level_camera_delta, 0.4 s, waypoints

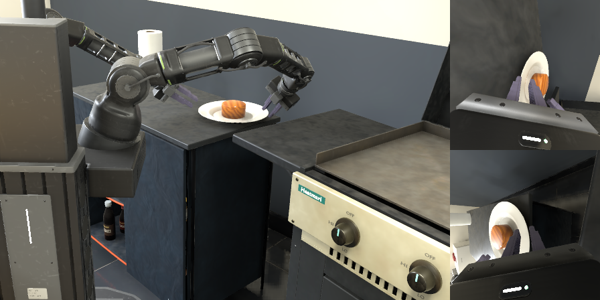R 180 559 1738, -30 73 61, 68 62 -40, 24. L -106 558 1820, 75 57 34, 61 -79 -3, 20. Camera 618, 1 38 92, 100 -4 0

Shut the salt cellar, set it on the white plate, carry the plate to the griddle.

R477527515 L527529502500499500500
